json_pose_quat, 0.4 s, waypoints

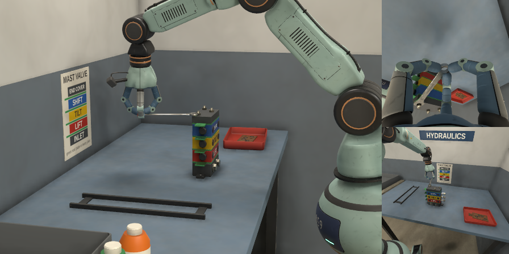R 477 -309 176, -2 -15 -99, -15 -98 15, 13, tips 0 -17 132, 14 6 131, -8 8 131. Base. Camera 605 1311 505, -16 -96 -22, -99 16 0
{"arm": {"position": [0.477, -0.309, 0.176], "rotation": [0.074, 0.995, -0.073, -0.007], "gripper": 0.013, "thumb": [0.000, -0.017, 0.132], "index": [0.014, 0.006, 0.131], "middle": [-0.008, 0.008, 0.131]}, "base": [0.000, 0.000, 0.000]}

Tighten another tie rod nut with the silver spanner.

{"arm": {"position": [0.442, -0.372, 0.175], "rotation": [0.069, 0.952, -0.297, -0.026], "gripper": 0.000, "thumb": [0.000, -0.004, 0.123], "index": [-0.003, -0.002, 0.119], "middle": [0.003, -0.002, 0.119]}, "base": [0.000, 0.000, 0.001]}
